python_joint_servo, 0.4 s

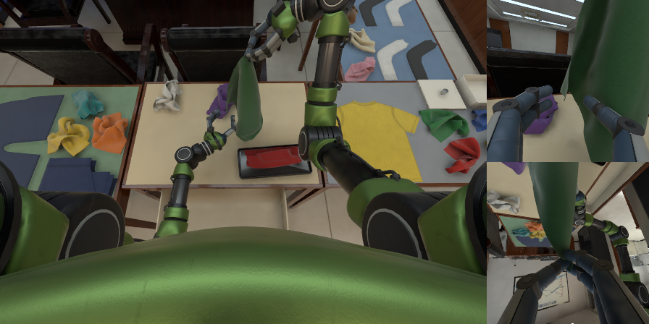R joints -1 38 99 58 -98 -153, 582 -21 1226, -39 72 -57, -89 -45 3, 0, tips 0 -5 146, 12 3 148, -12 3 147. L joints -1 -13 96 94 -57 -8, 562 77 946, 95 -31 0, -31 -95 0, 46, tips 0 32 146, 12 -31 147, -12 -31 147. Torso joints 659. Base. Head 0 69. Camera 90 0 1638, 36 0 -93, 0 -100 0
right.servo_j([-0.012, 0.670, 1.731, 1.017, -1.712, -2.674])
right.gripper.move(0.000)
right.move_thumb(0.000, -0.005, 0.146)
right.move_index(0.012, 0.003, 0.148)
right.move_middle(-0.012, 0.003, 0.147)
left.servo_j([-0.026, -0.224, 1.673, 1.647, -0.991, -0.144])
left.gripper.move(0.046)
left.move_thumb(0.000, 0.032, 0.146)
left.move_index(0.012, -0.031, 0.147)
left.move_middle(-0.012, -0.031, 0.147)
torso.move(0.659)
base.move(0.000, 0.000, 0.000)
head.move(0.000, 1.198)

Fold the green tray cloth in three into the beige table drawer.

right.move_thumb(0.000, 0.010, 0.138)
right.move_index(0.012, -0.010, 0.141)
right.move_middle(-0.012, -0.008, 0.142)
left.servo_j([-0.026, -0.224, 1.673, 1.648, -0.992, -0.145])
left.move_middle(-0.012, -0.030, 0.147)
